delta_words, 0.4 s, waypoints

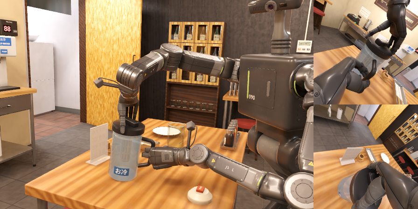R -113 279 952, 0 100 -3, -15 3 99, 96, tips 20 -19 120, 22 103 125, 4 106 125, -12 107 121, -28 100 105. L -2 372 947, -33 30 90, 94 -1 35, 9, tips 12 -34 124, 21 -57 124, 7 -60 125, -10 -43 56, -22 -42 51. Base. Camera 483, 1 20 98, 100 -4 0

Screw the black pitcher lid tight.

R right 3 down 5 near 1 cw 5 tipright 1t500498498i500502500m500502499r500502499l499502499 L left 2 up 3 away 2 tipaway 0 close 9t508467485i499515493m498516492r500501500l501500500 B500500500
